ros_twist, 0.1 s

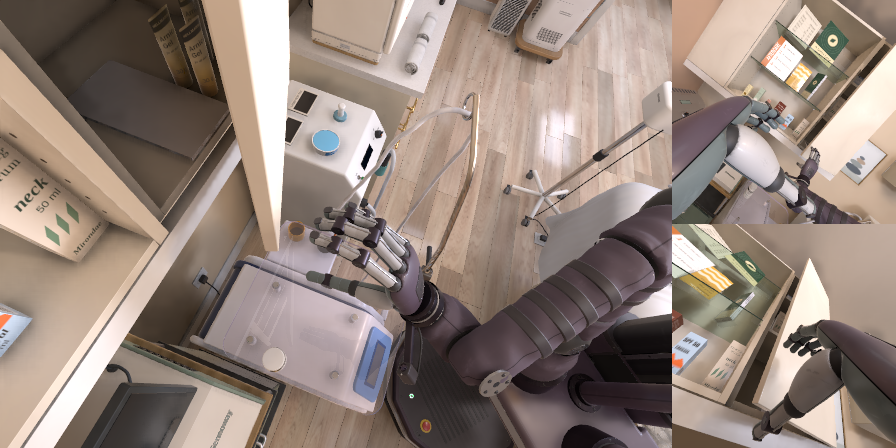R 559 -459 1370, 73 -69 0, -5 -5 100, 114, tips 15 -24 137, 21 110 140, 4 110 141, -13 110 136, -28 111 118. L 337 76 1516, -2 -99 -11, -96 5 -26, 114, tips 15 24 137, 21 -109 141, 4 -109 141, -13 -110 136, -28 -111 118. Camera 629 -352 1745, -27 -34 -90, -91 41 11

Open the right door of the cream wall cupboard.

right_twist: {linear: {x: 0.110, y: 0.076, z: 0.019}, angular: {x: 0.42, y: 0.28, z: -0.57}}
right_gripper: {position: 0.114}
right_thumb: {thumb_x: 0.000, thumb_y: 0.000, thumb_z: 0.000}
right_index: {index_x: 0.000, index_y: 0.000, index_z: 0.000}
right_middle: {middle_x: 0.000, middle_y: 0.000, middle_z: 0.000}
right_ring: {ring_x: 0.000, ring_y: 0.000, ring_z: 0.000}
right_little: {little_x: 0.000, little_y: 0.000, little_z: 0.000}
left_twist: {linear: {x: 0.000, y: 0.000, z: 0.000}, angular: {x: 0.00, y: 0.00, z: 0.00}}
left_gripper: {position: 0.114}
left_thumb: {thumb_x: 0.000, thumb_y: 0.000, thumb_z: 0.000}
left_index: {index_x: 0.000, index_y: 0.000, index_z: 0.000}
left_middle: {middle_x: 0.000, middle_y: 0.000, middle_z: 0.000}
left_ring: {ring_x: 0.000, ring_y: 0.000, ring_z: 0.000}
left_little: {little_x: 0.000, little_y: 0.000, little_z: 0.000}
